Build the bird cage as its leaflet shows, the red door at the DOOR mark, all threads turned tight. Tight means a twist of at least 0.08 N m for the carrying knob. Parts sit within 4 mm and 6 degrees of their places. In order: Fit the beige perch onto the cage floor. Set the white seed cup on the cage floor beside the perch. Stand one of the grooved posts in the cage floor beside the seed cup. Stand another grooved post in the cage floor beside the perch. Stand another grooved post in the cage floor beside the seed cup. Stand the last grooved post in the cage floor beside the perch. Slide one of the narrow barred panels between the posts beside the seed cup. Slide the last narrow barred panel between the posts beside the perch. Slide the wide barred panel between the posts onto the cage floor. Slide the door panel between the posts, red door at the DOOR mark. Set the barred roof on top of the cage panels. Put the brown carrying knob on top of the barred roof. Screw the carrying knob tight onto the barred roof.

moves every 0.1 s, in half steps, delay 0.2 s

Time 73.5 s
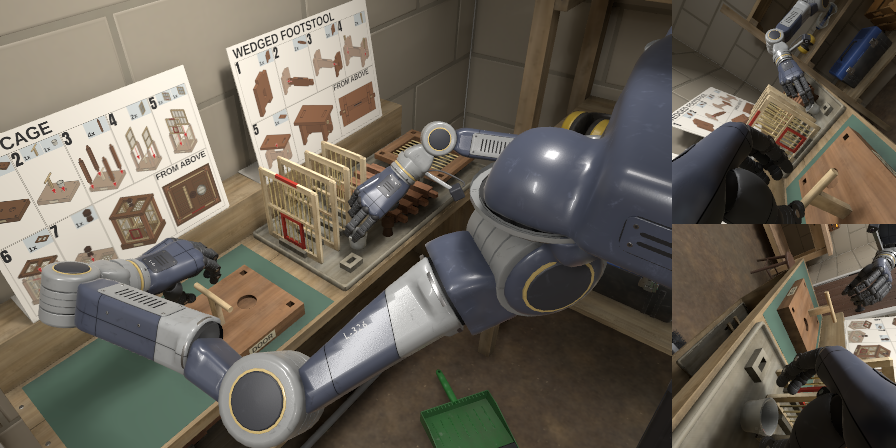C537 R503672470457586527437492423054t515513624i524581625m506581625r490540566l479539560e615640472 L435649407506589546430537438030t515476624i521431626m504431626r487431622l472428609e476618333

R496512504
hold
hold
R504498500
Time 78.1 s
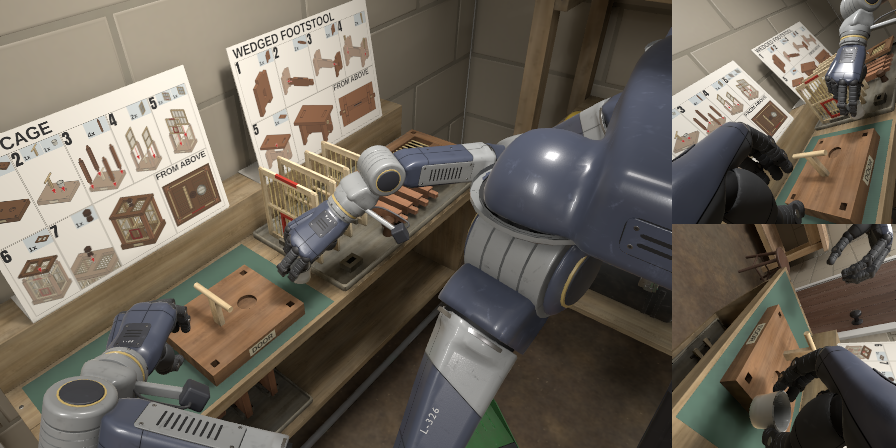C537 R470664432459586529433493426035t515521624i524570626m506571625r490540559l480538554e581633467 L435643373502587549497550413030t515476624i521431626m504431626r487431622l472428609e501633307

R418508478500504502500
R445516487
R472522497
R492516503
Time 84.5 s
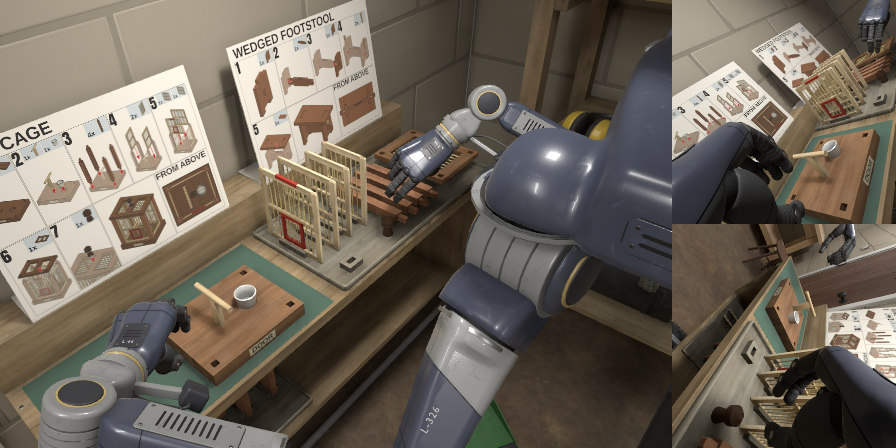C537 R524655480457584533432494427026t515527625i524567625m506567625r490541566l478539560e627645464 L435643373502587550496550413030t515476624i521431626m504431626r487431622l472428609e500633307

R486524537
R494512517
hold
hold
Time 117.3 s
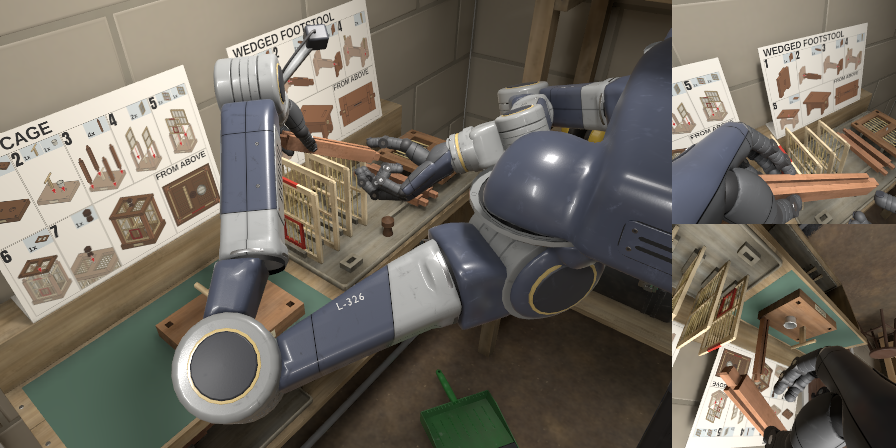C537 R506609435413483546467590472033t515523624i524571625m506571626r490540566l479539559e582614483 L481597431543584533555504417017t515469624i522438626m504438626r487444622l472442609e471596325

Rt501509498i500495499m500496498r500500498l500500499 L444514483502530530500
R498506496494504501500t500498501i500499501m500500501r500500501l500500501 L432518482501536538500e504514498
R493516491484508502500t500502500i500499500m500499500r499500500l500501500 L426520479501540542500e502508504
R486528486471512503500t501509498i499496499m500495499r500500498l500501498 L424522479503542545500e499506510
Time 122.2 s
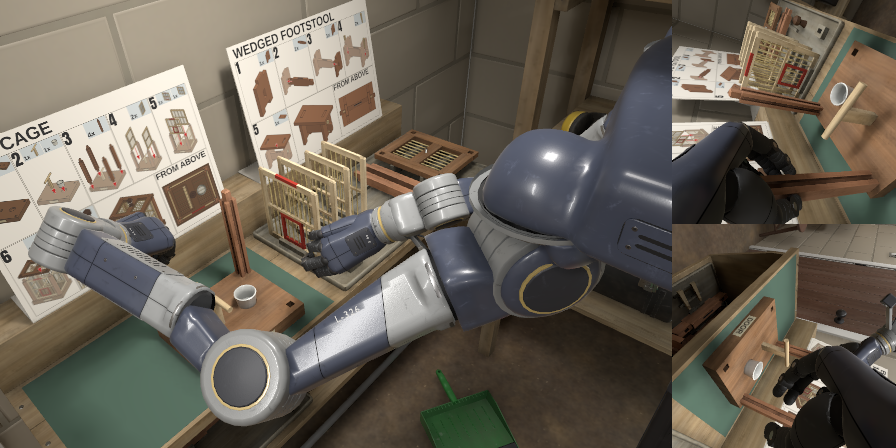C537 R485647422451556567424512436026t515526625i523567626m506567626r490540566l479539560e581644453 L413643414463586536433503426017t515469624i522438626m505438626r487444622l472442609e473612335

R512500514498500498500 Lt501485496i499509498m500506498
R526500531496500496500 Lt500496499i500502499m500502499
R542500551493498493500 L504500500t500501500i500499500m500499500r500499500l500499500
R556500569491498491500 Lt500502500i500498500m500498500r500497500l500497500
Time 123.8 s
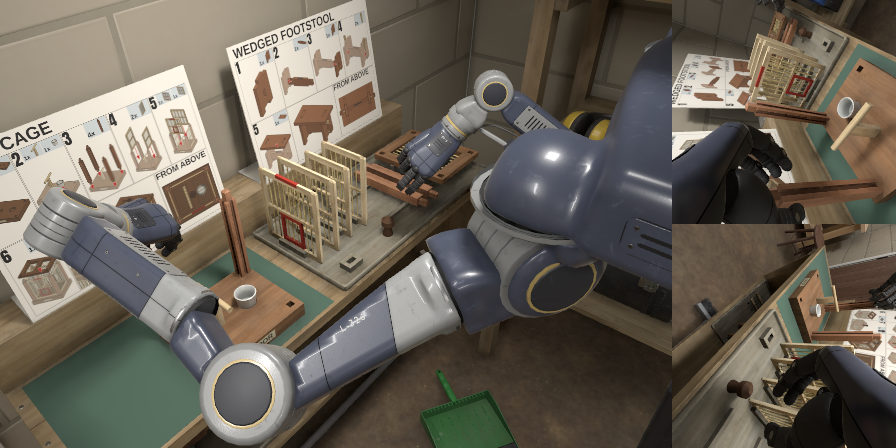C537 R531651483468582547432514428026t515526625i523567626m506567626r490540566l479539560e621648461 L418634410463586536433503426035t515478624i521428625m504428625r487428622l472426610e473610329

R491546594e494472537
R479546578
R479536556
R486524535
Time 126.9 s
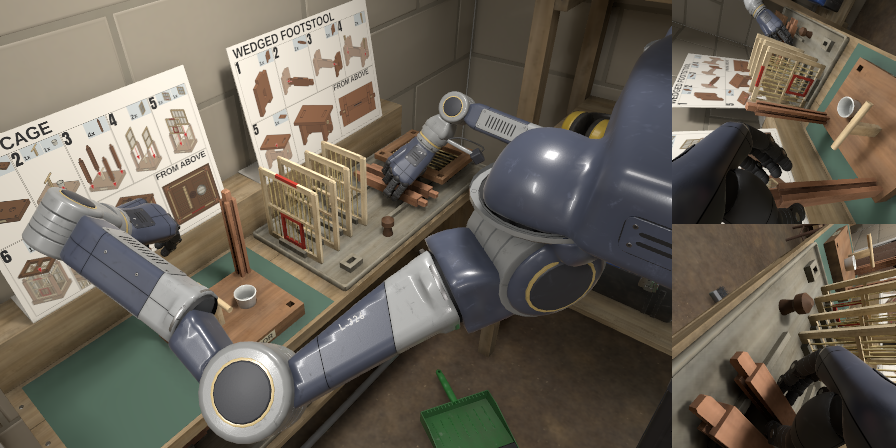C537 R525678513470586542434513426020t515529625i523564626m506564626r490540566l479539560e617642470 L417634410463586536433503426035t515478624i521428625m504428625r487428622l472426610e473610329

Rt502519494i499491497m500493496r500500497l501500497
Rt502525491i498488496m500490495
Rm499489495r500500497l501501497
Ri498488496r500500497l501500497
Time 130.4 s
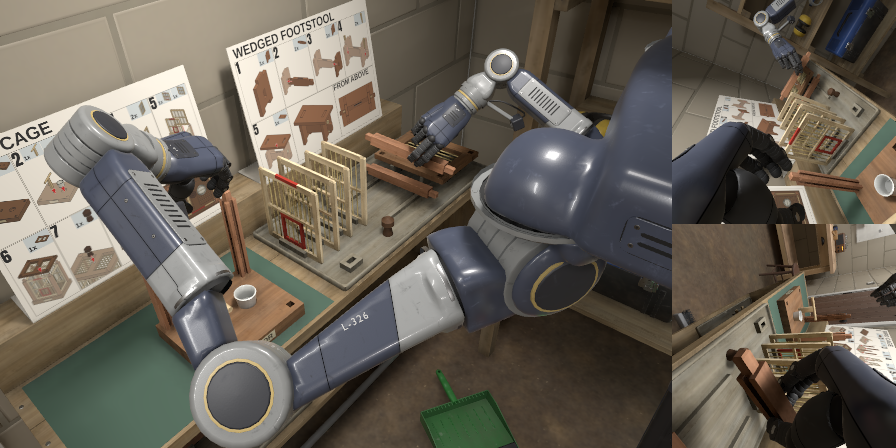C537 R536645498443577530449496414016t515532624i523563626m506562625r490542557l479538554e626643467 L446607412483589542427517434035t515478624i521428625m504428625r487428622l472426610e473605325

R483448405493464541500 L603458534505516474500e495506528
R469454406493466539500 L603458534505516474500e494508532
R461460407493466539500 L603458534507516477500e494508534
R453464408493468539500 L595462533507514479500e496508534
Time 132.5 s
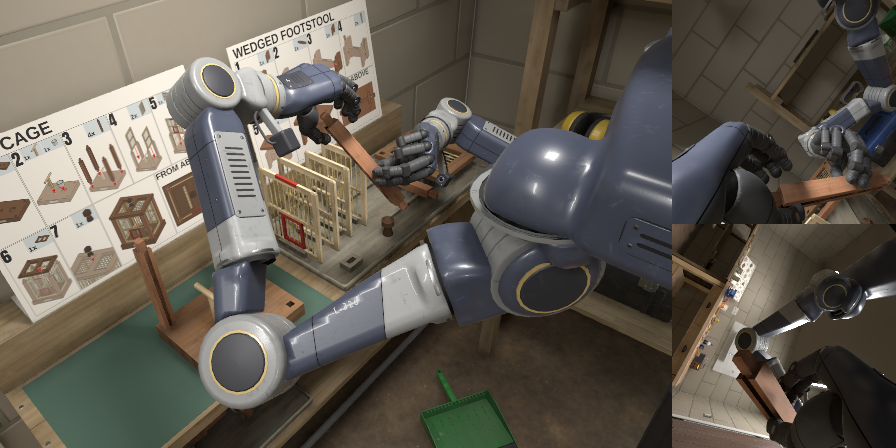C537 R509616435408502461537476410016t515532624i523563626m506562625r490542557l479538554e609651455 L494592430527583549426550455035t515478624i521428625m504428625r487428622l472426610e471610339

L510526515
L507514507
hold
hold
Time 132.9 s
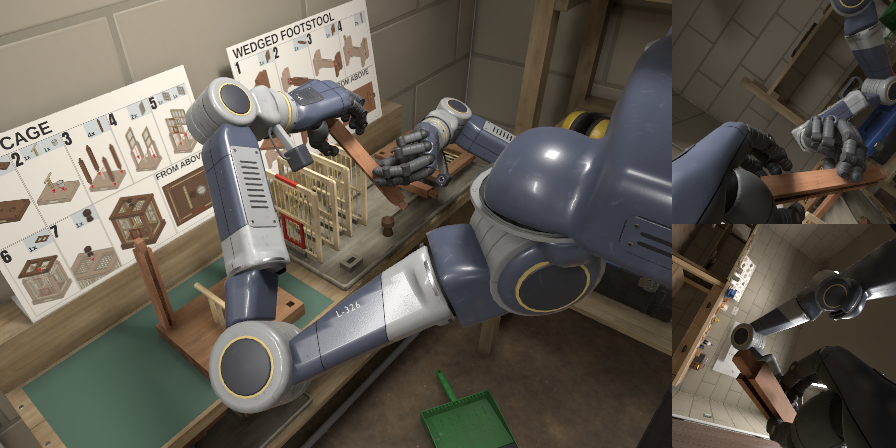C537 R509616435408502461537476410016t515532624i523563626m506562625r490542557l479538554e609651455 L497599435527583549427550455035t515478624i521428625m504428625r487428622l472426610e473614340

hold
L504498500t500495500i500505500m500505500r500505500l500504500
hold
Li500505500m500505500r500505500l500504500
Lt500496500i500505500m500505500r500505500l500505500
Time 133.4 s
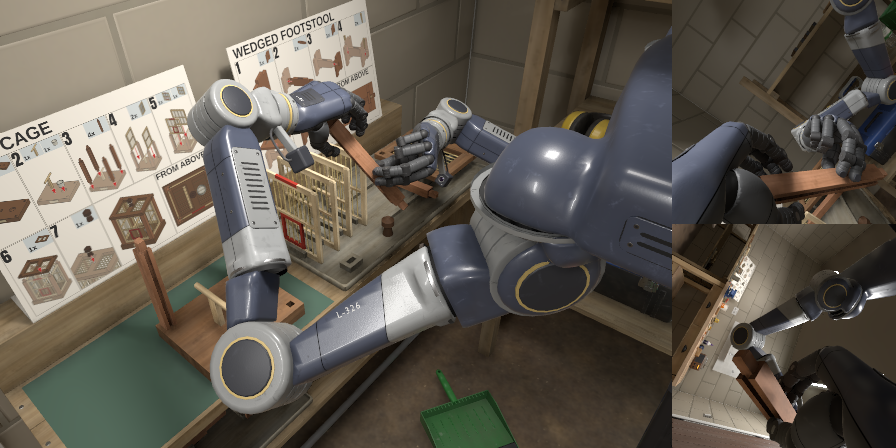C537 R509616435408502461537476410016t515532624i523563626m506562625r490542557l479538554e609651455 L497599435526583549427550454031t515476624i521431625m504430625r487430622l472427610e473615340

Li500505500m500505500r500505500l500505500
Lt500497500i500505500m500505500r500505500l500505500
Lt500496500i500505500m500505500r500505500l500506500
Lt500501500i500501500m500505500r500505500l500506500
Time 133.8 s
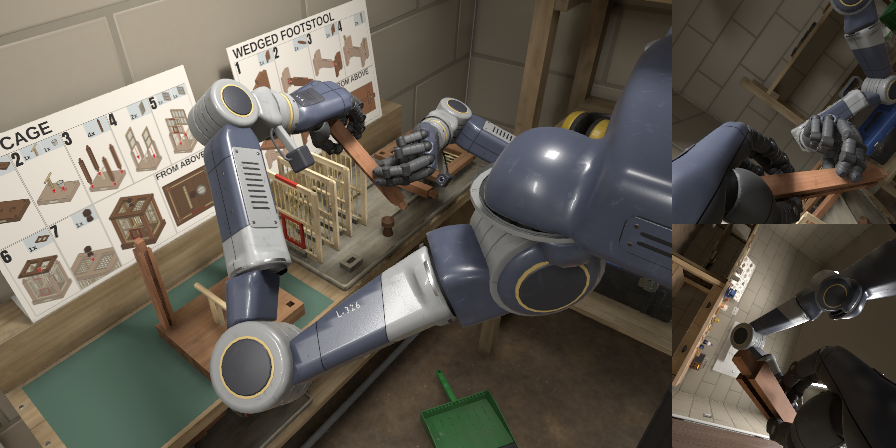C537 R509616435408502461537476410016t515532624i523563626m506562625r490542557l479538554e609651455 L497599435526583549427550454021t515472624i521437626m504436625r487437622l472433610e473615340

Lt501496499i500503499m500501499r500505500l500506500
Lt501486496i500507497m500502498
Lt502477493i500510496m500503498
Lt502477492i499512496m500505498
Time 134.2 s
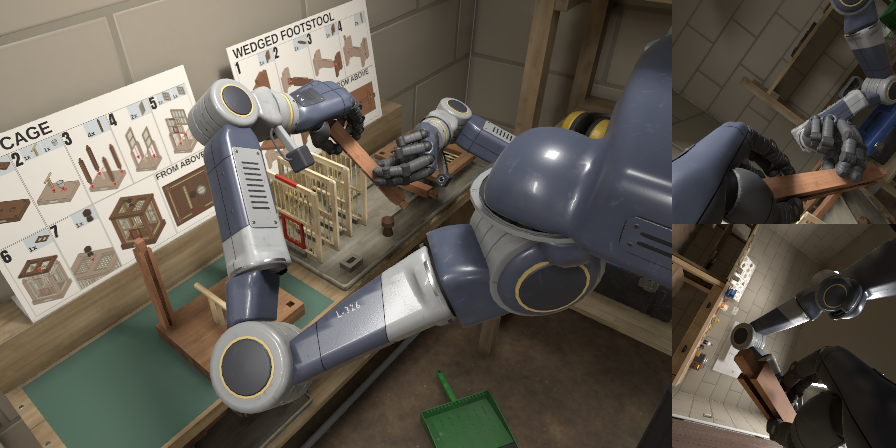C537 R509616435408502461537476410016t515532624i523563626m506562625r490542557l479538554e609651455 L497599435526583549427550454019t515472624i521439625m504439625r487443622l472440610e473615340

Lt502479493i499513496m500507498
hold
Li500514495m500508497
hold
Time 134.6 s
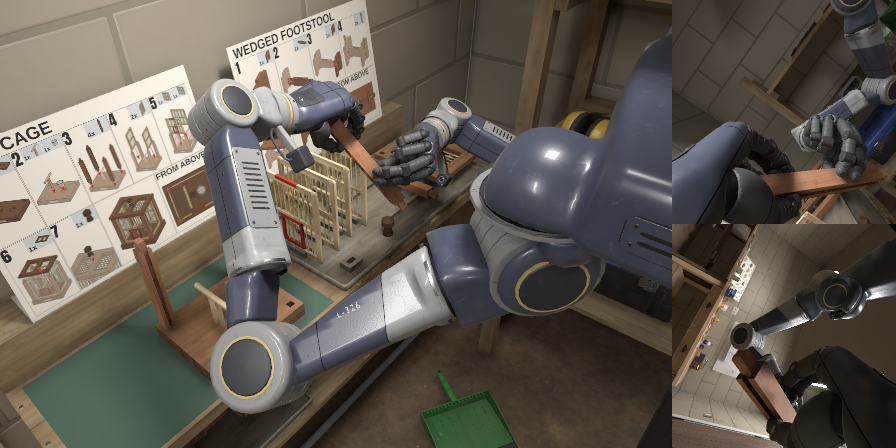C537 R509616435408502461537476410016t515532624i523563626m506562625r490542557l479538554e609651455 L497599435526583549427550454016t515469624i521438626m504438625r487444622l472442610e473615340

hold
Lt501480493l500499500
Li499511496
hold
hold
hold
Li499512496
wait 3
Rt501511497i499494499m500494498
Rt499500500i500499500m500499500
Rt500498500i500501500m500501500
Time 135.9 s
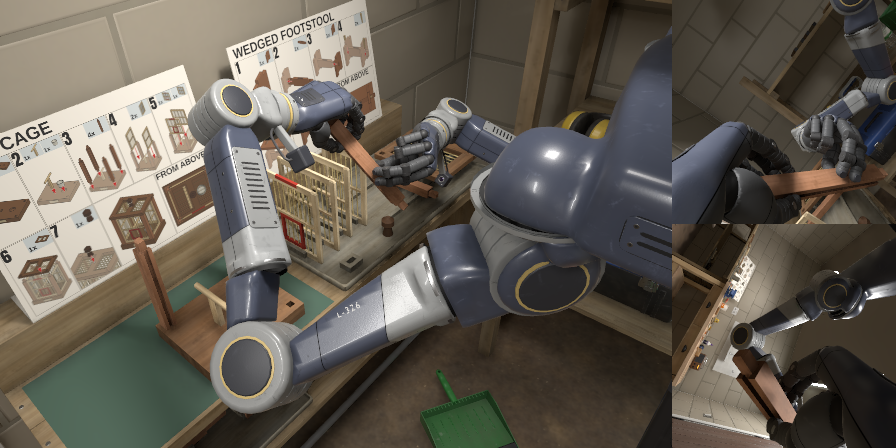C537 R509616435408502461537476410016t515532624i523563626m506562625r490542557l479538554e609651455 L497599435526583549427550454016t515469624i521438625m504438625r487444622l472441610e473615340

Rt500498500i500503500m500503500
Rt500497500i500504500m500504500
Rt500494500i500507500m500508500r500499502l500500501
Rm500506500r500500504l500500502
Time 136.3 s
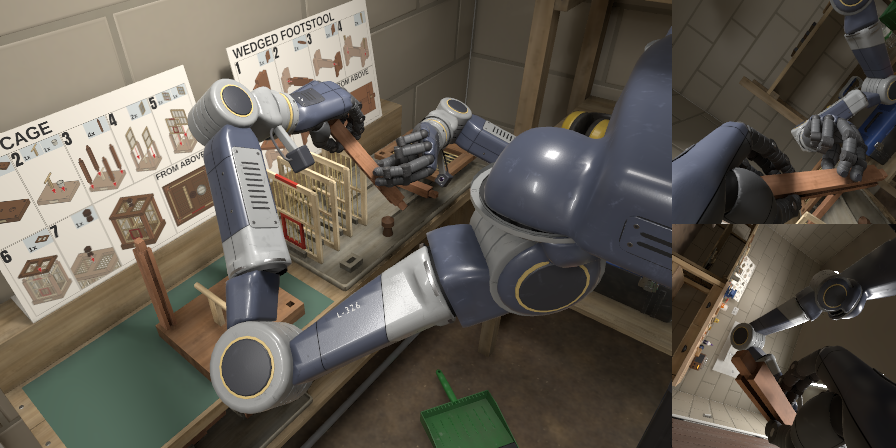C537 R509616435408502461537476410021t515529624i523565626m506564626r490542557l479538554e609651455 L497599435526583549427550454016t515469624i521438625m504438625r487444622l472441610e473615340

Rr500499503l500501504 L502498498
Rr500499506
Rl500500503
R508498501m500500499r500500504
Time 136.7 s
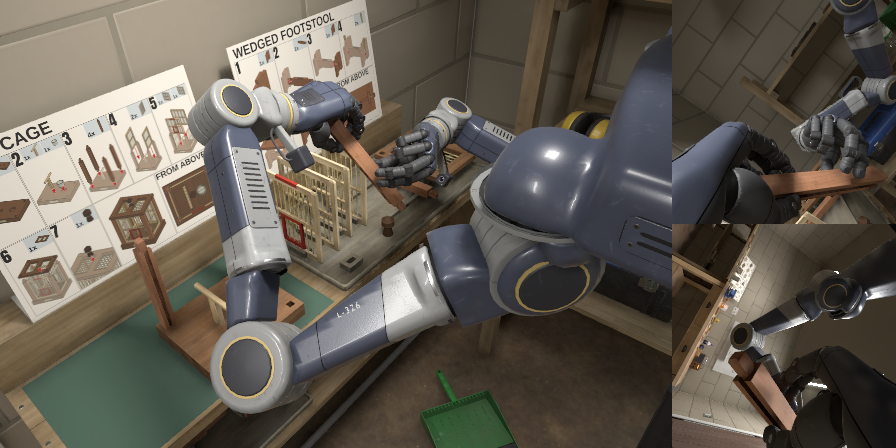C537 R509616435408502461537476410033t515523624i524571626m506571626r490541560l479539556e609651455 L497599435526583549427550454016t515469624i521438625m504438625r487444622l472441610e473615340

R517498506l500500502
R531498512r499500502e516504498
R541498515e523506493
R543498515r500500501
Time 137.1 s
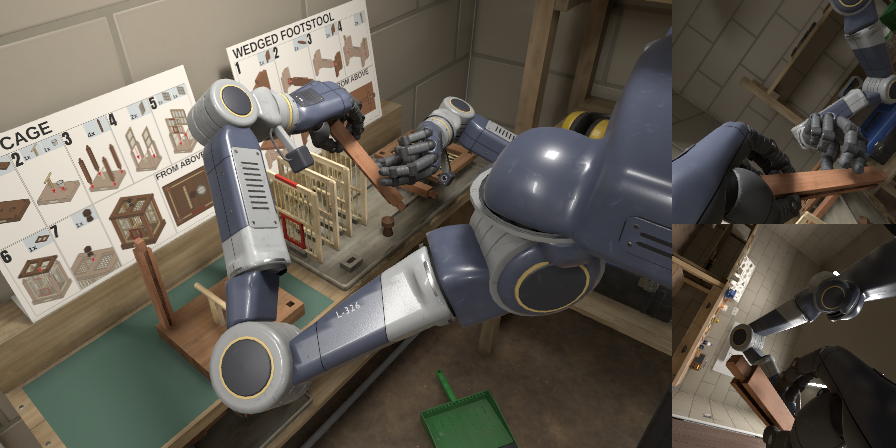C537 R512616436408502461537476410033t515523624i524571626m506571625r491541565l479539559e609651454 L497599435526583549427550454016t515469624i521438625m504438625r487444622l472441610e473615340

R535498512
R521498509
hold
R504500500
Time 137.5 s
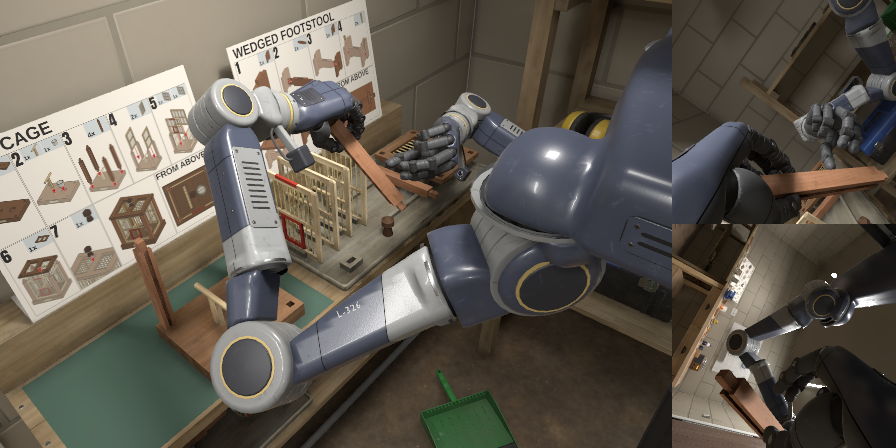C537 R519616439408502461537476410033t515523624i524571626m506571625r490540566l479539560e614653452 L497599435526583549427550455016t515469624i521438625m504438625r487444622l472441610e473615340

R502500498
hold
Rt500502500i500497499 L496502496500498504500
Rt501509498i500494498m500496499r500500498l500500499 L485508492499492510500
Rt500502499i500498499m500499500r499500500l501500500 L472518485497486522500
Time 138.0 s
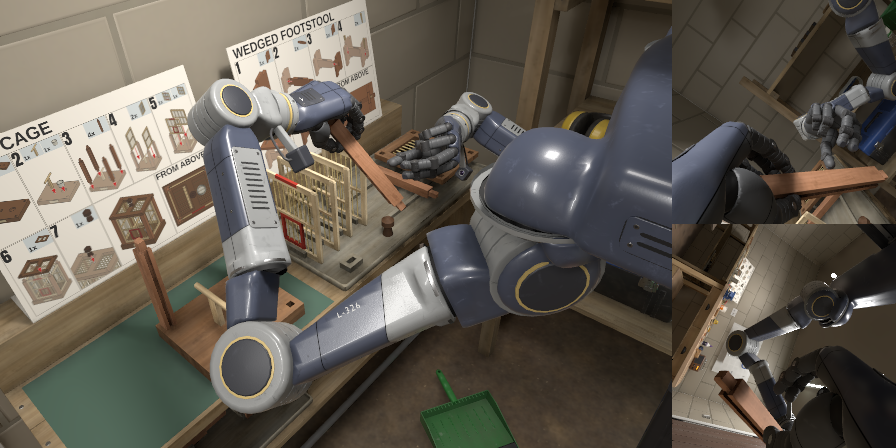C537 R520616439408502461537476410033t515523624i524571626m506571625r490540566l479539560e614653452 L497599435526583549426550454016t515469624i521438625m504438625r487444622l472441610e473615340

Rt500509498i500495499m500496499r500500498l500500498 L454528478496482532500e501486462
R498504500500502500500t499498501i500500501m500499501r500500501l500500501 L441536473495476542500e502482452
R488514503500506496500t500503500m500498500r500500499l500500499 L433544470492472547500e506488448
R475526505501514492500t500496501i500502501m500500501r500500501l500500501 L433556472493472545500e514502451
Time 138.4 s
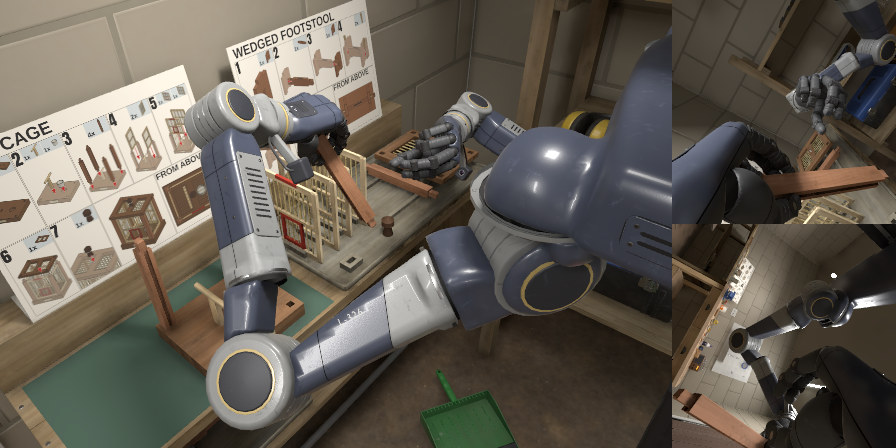C537 R520616439408502461537476410022t515530623i524566624m506568624r490540565l479539559e614653452 L487605431504587549424535445016t515469624i521438625m504438625r487444622l472441610e474613335

R461540507501520488500 L441570475495476542500e523518456
R448552510504526484500t500497501 L456580481496482534500e530534465
R438562513504530482500 L473584487497488522500e533542476
R438564513504532482500 L487574492499494512500
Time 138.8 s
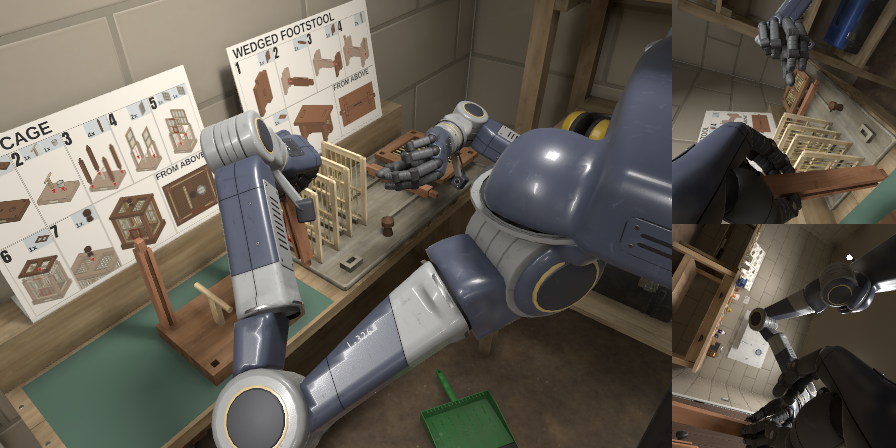C537 R512623441404509473524475406025t515527624i524567625m506568625r490540566l478539560e614654450 L471619425466584542430507429016t515469624i521438625m504438625r487444622l472441610e477614323

R444558513504528484500 L496556498
R457544509504522486500 L502534500
R469532506503518490500
R483518504
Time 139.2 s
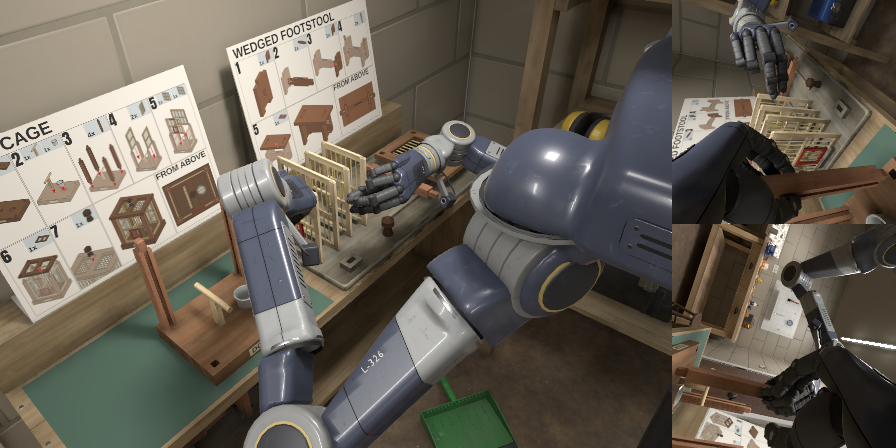C537 R499637445403522494501476403026t515526624i524567625m506568625r490540566l478539560e613655447 L468633424458582540432502426016t515469624i521438625m504438625r487444622l472441610e484623319

R496506502500504498500 L502498498
hold
hold
hold
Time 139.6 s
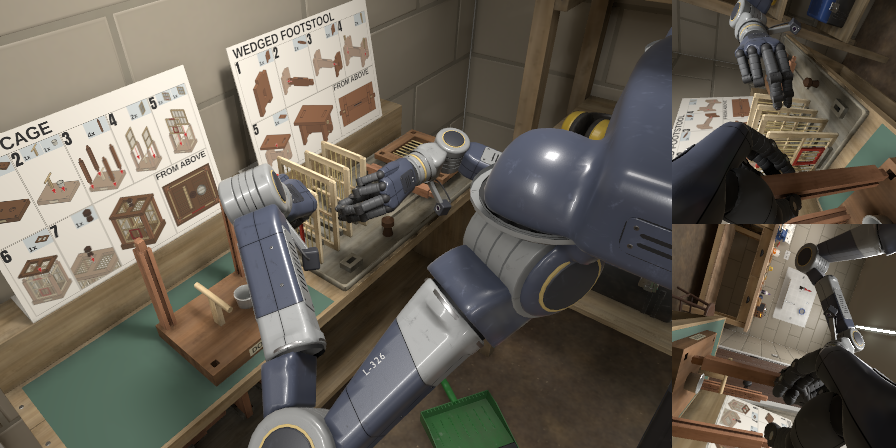C537 R495641446403526500494477403026t515526624i524567625m506568625r490540566l478539560e612655447 L468634424458582540432502426016t515469624i521438625m504438625r487444622l472441610e484624319

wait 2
L502502498
L502506498
L502508498
L502510498
L502510498
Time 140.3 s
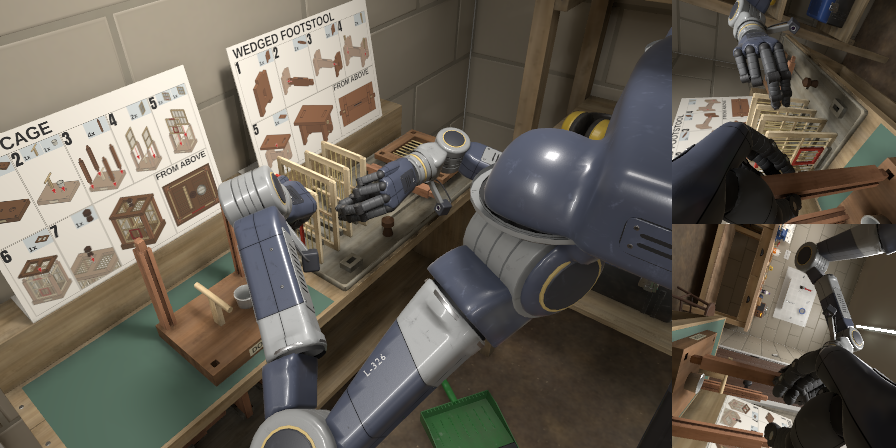C537 R495641446403526500493477403026t515526624i524567625m506568625r490540566l478539560e612655447 L468635424458582540432502426016t515469624i521438625m504438625r487444622l472441610e485625319

L502510500
L502510500
L502510500
L502510498
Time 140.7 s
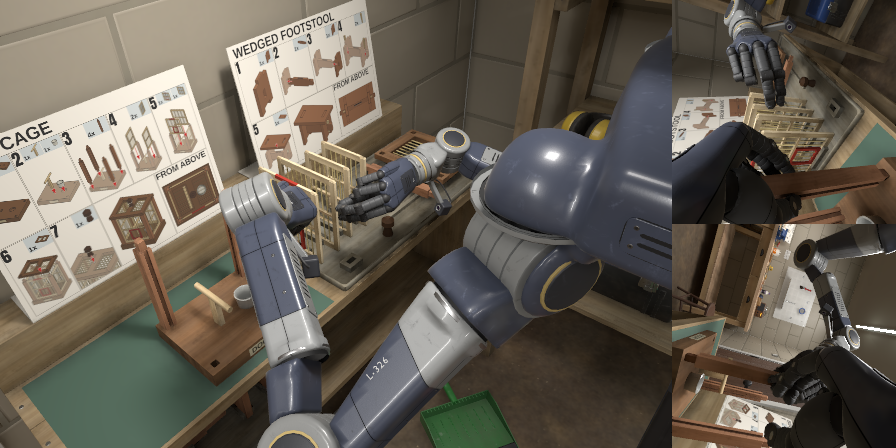C537 R495641446403526500493477403026t515526624i524567625m506568625r490540566l478539560e612655447 L468638424458582540432502426016t515469624i521438625m504438625r487444622l472441610e486626319

L504510498
L504508500
L502508500
L502508498
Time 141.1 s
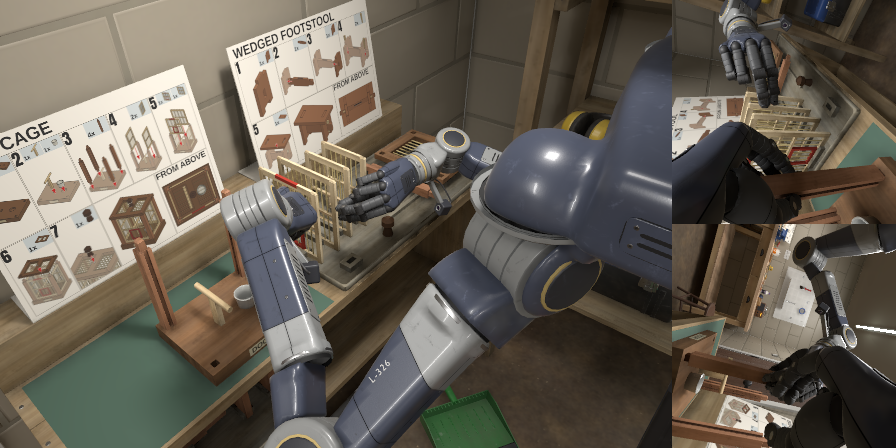C537 R495641446403526500493477403026t515526624i524567625m506568625r490540566l478539560e612655447 L468640424458582540432502426016t515469624i521438625m504438625r487444622l472441610e487628318

L502506498
hold
L502502500
hold
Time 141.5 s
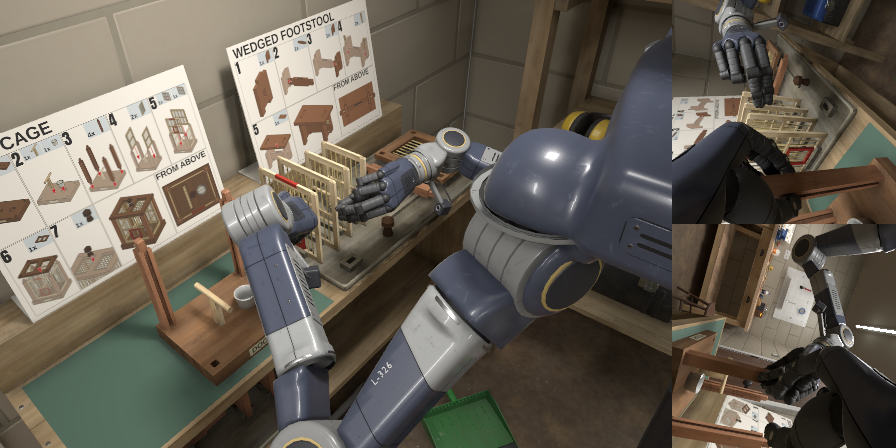C537 R495641446403526500493477403026t515526624i524567625m506568625r490540566l478539560e612655447 L468642424458582540432502426016t515469624i521438625m504438625r487444622l472441610e488629318

hold
Lt502481493
R513500512501504494500 Lt501491498i500505499m500504499
R527502525502510484500 Lt500501500i500499500m500499500
R545504542503516474500 L502500498t500502500i500498500m500498500r500498500l500498500
R560506555504522466500e524498505 Lt500503500i500497500m500497500r500496500l500496500
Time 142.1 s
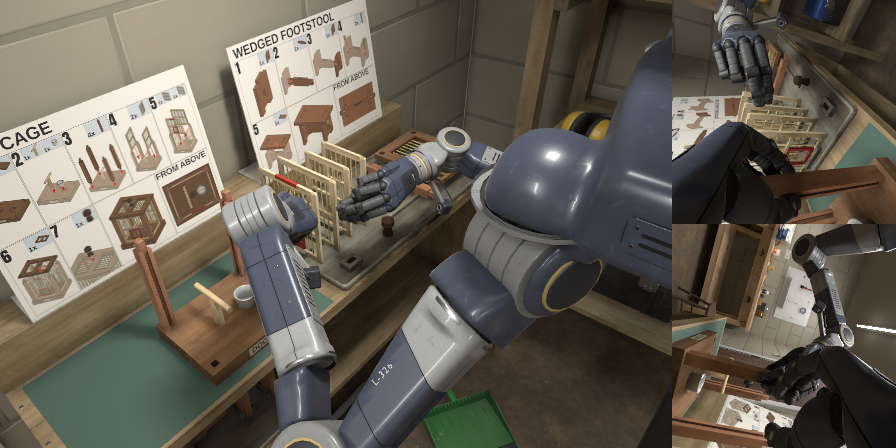C537 R496641447404527502492477403026t515526624i524567625m506568625r490540566l478539560e612655447 L468642424458582540432502426016t515469624i521438625m504438625r487444622l472441610e489629318

R572508569505526458500 Lt500503500i500497500m500496500r500495500l500495500
R577508578506530452500 L504498500t500507500i500492500m500492500r500492500l500489500
R579510580506530450500 L506490497r500487500l500488500
R579510580506530450500 L511480489m500496500r500491500e495486491
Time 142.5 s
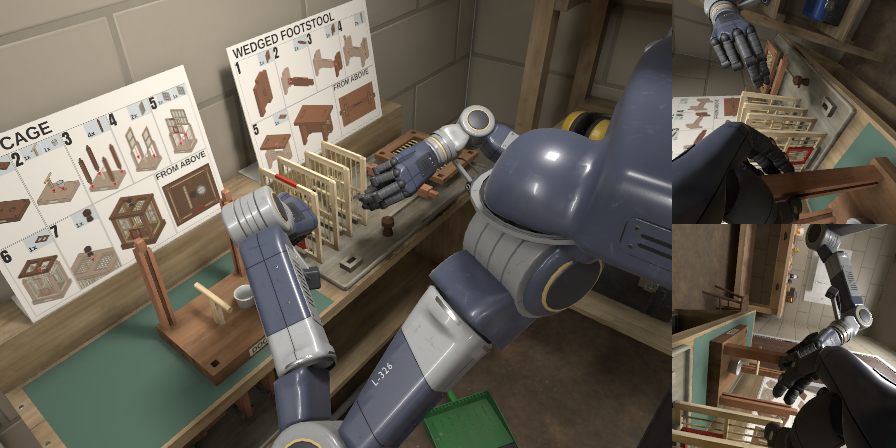C537 R509643460415550517472485405026t515526624i524567625m506568625r490540566l478539560e617655447 L468643424458582540432502426023t514472624i521435626m504434626r487440622l472437610e489629318

R579512580506532450500 L518468484r500493500
R577514582506530450500 L522462482
R568520589505528454500e511462564 L518468484l501500500
R553528595505526458500 L514476488
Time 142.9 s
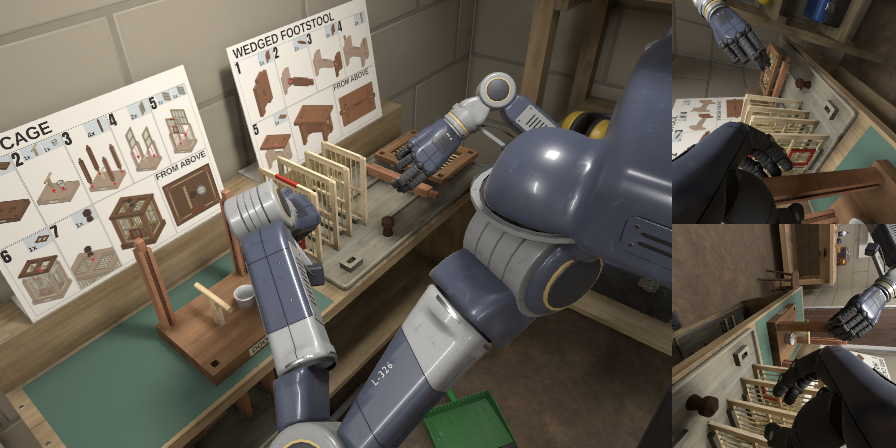C537 R527647478445575537448504415026t515526624i524567625m506568625r490540566l478539560e620651456 L470639422458582540432502426035t514478624i521428626m504428626r487429622l472426610e488627317

R531540598504522466500 L509486493
R508548600503514476500
R489550591502508486500
R479546576
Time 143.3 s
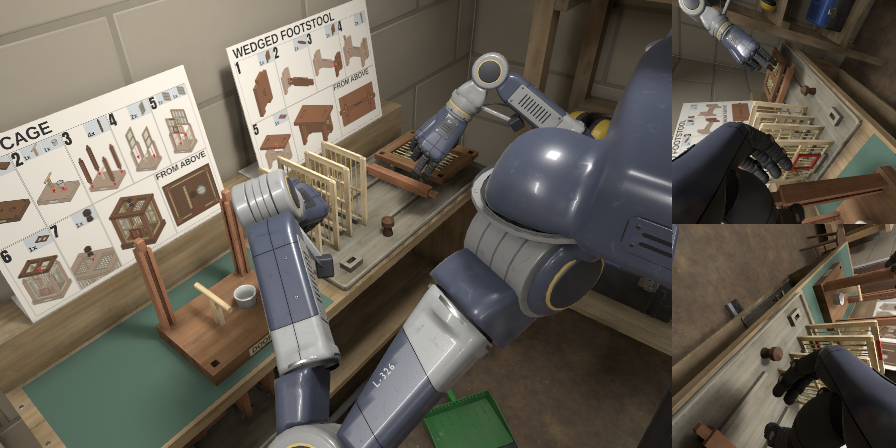C537 R540654499479586547437524426026t515526624i524567625m506568625r490540566l478539560e621643468 L473633419458582540432501426036t514479624i521428626m504428626r487427622l473425610e488625315

R479536554502500500500
R484522534
R490510515
hold
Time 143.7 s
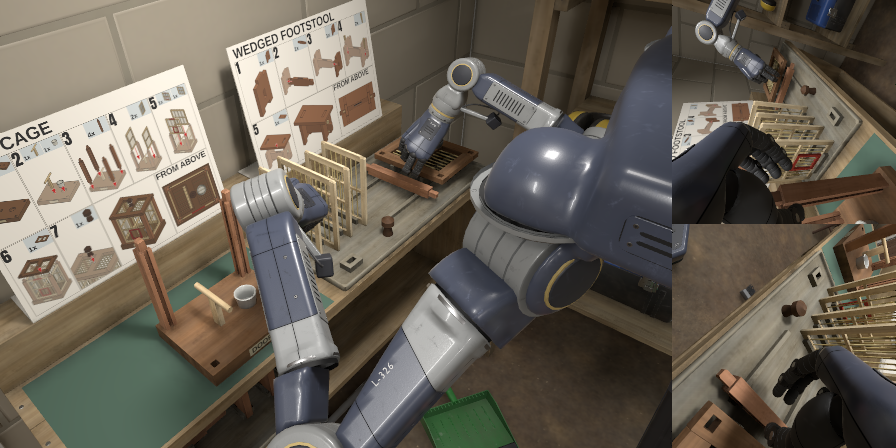C537 R537664517487587547436529429026t515526624i524567625m506568625r490540566l478539560e617638475 L472633419458582540432501426036t514479624i521428626m504428626r487427622l473425610e488625315

hold
hold
R496512504
R491526507
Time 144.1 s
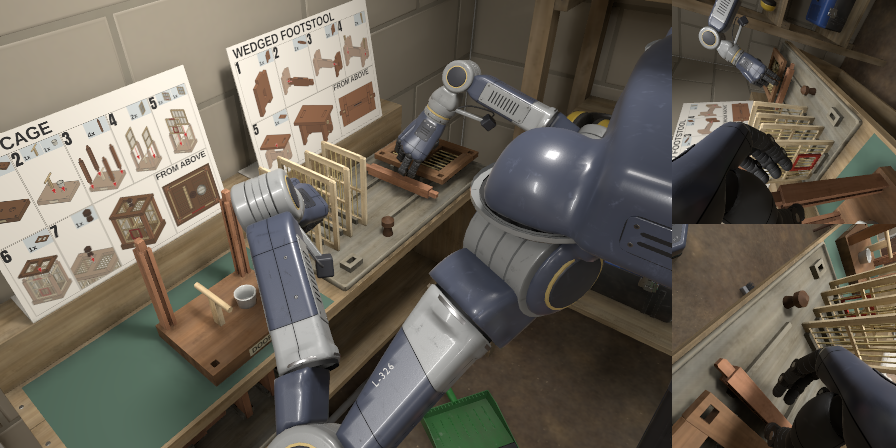C537 R536665519486587548436529429026t515526624i524567625m506568625r490540566l478539560e616637475 L472633419458582540432502426036t514479624i521428626m504428626r487427622l473425610e488625315

R487538507
R487544507
R492538503
R498526500500500502500
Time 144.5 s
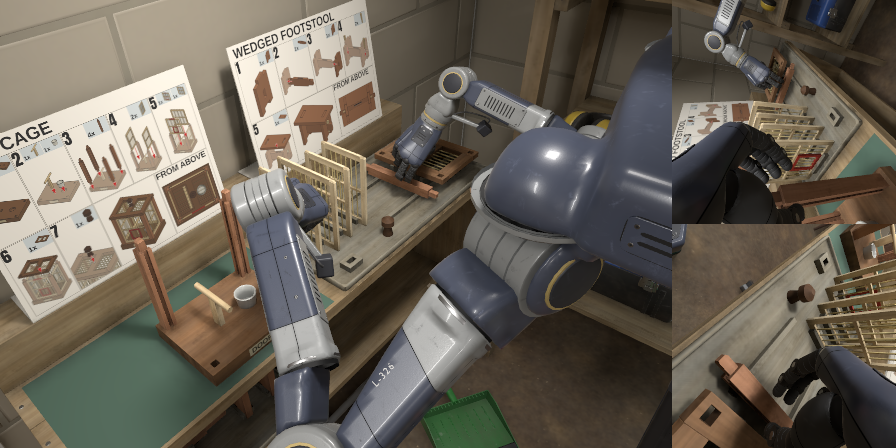C537 R534671521486587548436529429026t515526624i524567625m506568625r490540566l478539560e615638475 L472633419458582540432502426036t514479624i521428626m504428626r487427622l473425610e488625315

R500514496498500504500
R500504496493500505500
R500500498493500505500
R500500498495500505500
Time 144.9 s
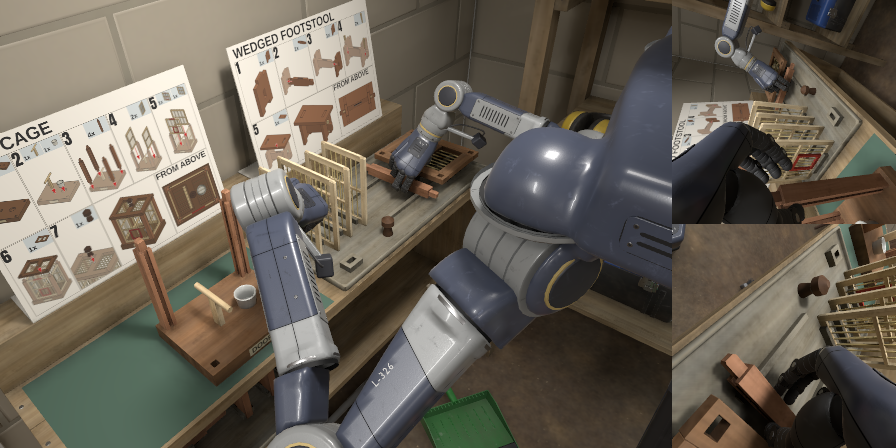C537 R532677521485587547436528429026t515526625i524567625m506568625r490540566l478539560e614639473 L472633419458582540432502426036t514479624i521428626m504428626r487427622l473425610e488625315

R500502498495500505500
R500502498493500505500
hold
hold
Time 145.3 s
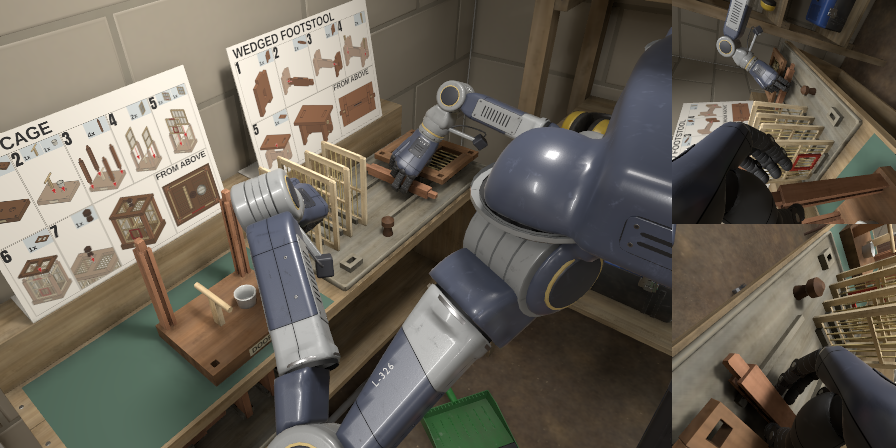C537 R532678521482588543435522428026t515526625i524567625m506568625r490540566l478539560e614639473 L472633419458582540432501426036t514479624i521428626m504428626r487427622l473425610e488625315

hold
Rt500506500i500495500m500495500
R502498498
Rt500506500i500495500m500495500
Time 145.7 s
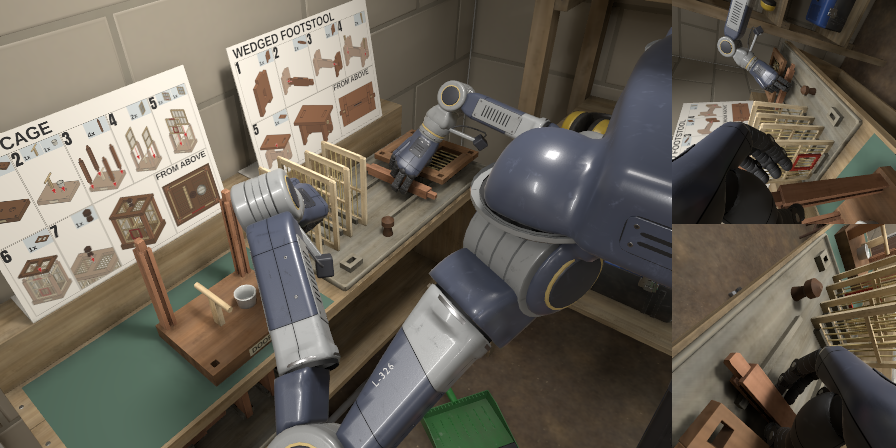C537 R532678520480589541434520427026t515526625i524567625m506567625r490540566l478539560e614639473 L472633419458582540432502426036t514479624i521428626m504428626r487427622l473425610e488625315

Rt500500499i500500499m500495500
Rt500506498i500496499m500498499
Rt501515495i499493498m500495497r500500498l501501498
Rt502524492i498489497m500492495r500500497
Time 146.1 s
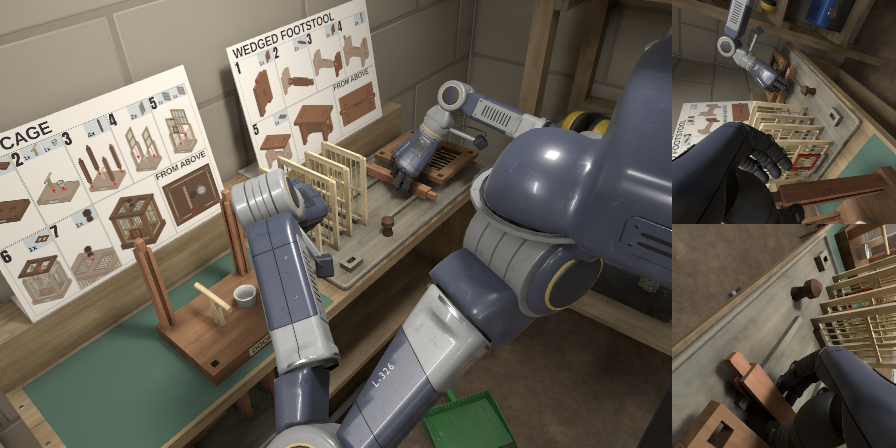C537 R532678520480589541434520427021t515528625i524564625m506562626r490540566l478539560e614639473 L472633419458582540432502426036t514479624i521428626m504428626r487427622l473425610e488625315

Rt503525492i498488497m499490496l501501497
Rt503522492i498488496m499489495r500500497
Rt503521493r500500497l500500498
Rl500500498
Rr500500497l500500498
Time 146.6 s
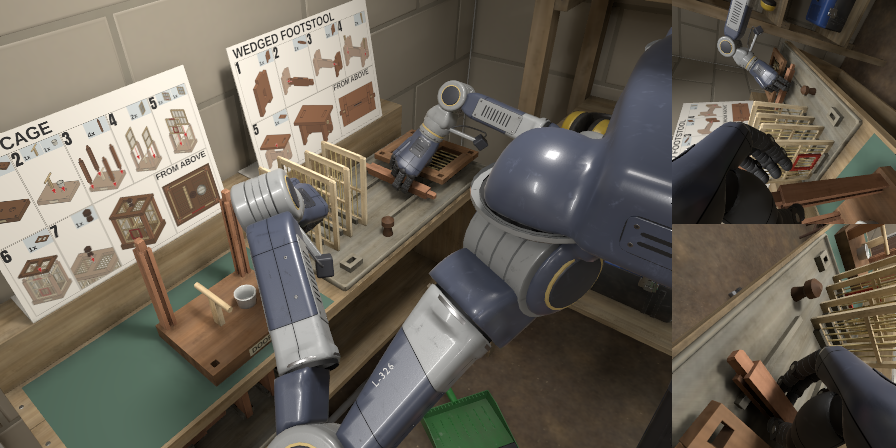C537 R532678520480589541434520427016t515532624i523563626m506563625r490540563l479540557e614639473 L472633419458582540432502426036t514479624i521428626m504428626r487427622l473425610e488625315

hold
Rl502498500
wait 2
Rl501499501
Rl501499501
